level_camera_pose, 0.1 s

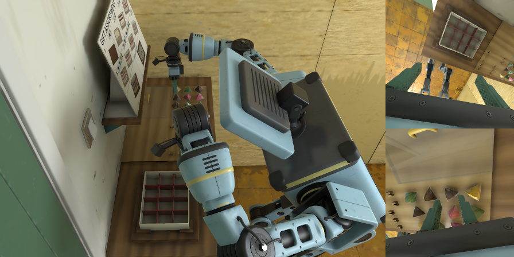R -99 1087 1314, 2 97 -22, -7 22 97, 35. L -23 779 611, -5 99 16, -18 -16 97, 110. Camera 1150, -1 72 69, 100 1 0
R475772579502597478493522597035 L494695403495599516482484597110

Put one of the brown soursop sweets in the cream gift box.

R475772578502598478493522597035
